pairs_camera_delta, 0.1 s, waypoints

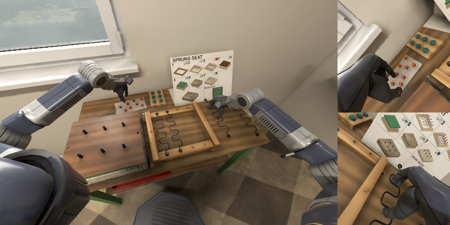R 257 -3 684, 0 64 77, -25 -74 62, 59, tips 15 8 125, 24 82 126, 6 82 126, -10 42 58, -22 41 52. L -227 -79 641, 0 64 77, -6 76 -64, 14, tips 15 -26 124, 15 -67 125, 6 -44 75, -10 -40 66, -21 -39 59. Base. Head 11 50. Camera 611, 0 -64 -77

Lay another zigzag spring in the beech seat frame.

R: position x=-54 y=+7 z=-6 rotation rx=-0.2 ry=+0.2 rz=+0.1 grip=-14 thumb thumb_x=+0 thumb_y=+8 thumb_z=+0 index index_x=+0 index_y=-3 index_z=+0 middle middle_x=+0 middle_y=-4 middle_z=-1 ring ring_x=+0 ring_y=+0 ring_z=+0 little little_x=+1 little_y=-1 little_z=+1 | L: position x=+0 y=+0 z=-1 rotation rx=+0.4 ry=+0.3 rz=+0.4 grip=+1 thumb thumb_x=+0 thumb_y=+0 thumb_z=+0 index index_x=+0 index_y=+0 index_z=+0 middle middle_x=+0 middle_y=+0 middle_z=+0 ring ring_x=+0 ring_y=+0 ring_z=+0 little little_x=+0 little_y=+0 little_z=+0 | base forward=+0 left=+0 turn_left=+0.0 | head pan=-0.7 tilt=+0.1
